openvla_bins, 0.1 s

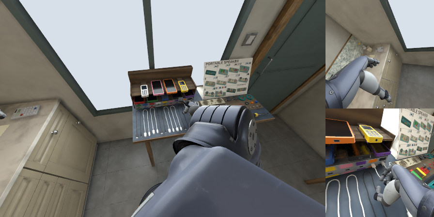R 167 14 845, -31 39 87, 57 -65 50, 8, tips 18 30 106, 18 63 108, 6 43 74, -10 41 65, -21 39 59. L -479 -10 319, 0 65 76, 79 46 -39, 96, tips 15 12 123, 21 -106 124, 4 -106 125, -13 -107 122, -28 -104 102. Base. Head -53 50. Camera 691, 0 -65 -76

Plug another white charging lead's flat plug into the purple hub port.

123 133 122 128 109 107 22 128 128 128 128 128 128 128 128 128 128 128 128 128 128 128 128 128 128 128 128 128 255 128 128 128 128 128 128 128 128 128 128 128 128 128 128 128 128 128 128 128 128
